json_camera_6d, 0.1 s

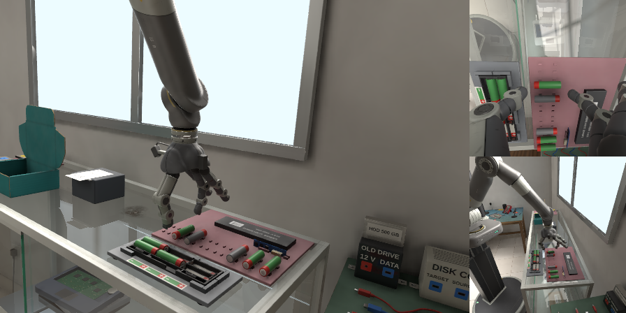R -123 135 789, -5 97 23, 59 -16 79, 78, tips 0 -51 176, 30 124 157, 0 50 178, -30 125 157. Base. Camera 352, 8 -98 -19
{"arm": {"position": [-0.123, 0.135, 0.789], "rotation": [-0.809, -0.174, 0.562, 0.587, -0.163, 0.793], "gripper": 0.078, "thumb": [0.000, -0.051, 0.176], "index": [0.030, 0.124, 0.157], "middle": [0.000, 0.050, 0.178], "ring": [-0.030, 0.125, 0.157]}, "base": [0.000, 0.000, 0.000]}

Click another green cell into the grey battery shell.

{"arm": {"position": [-0.122, 0.138, 0.791], "rotation": [-0.827, -0.170, 0.536, 0.560, -0.177, 0.809], "gripper": 0.079, "thumb": [0.000, -0.052, 0.176], "index": [0.030, 0.124, 0.157], "middle": [0.000, 0.050, 0.178], "ring": [-0.030, 0.124, 0.158]}, "base": [0.000, 0.000, 0.000]}
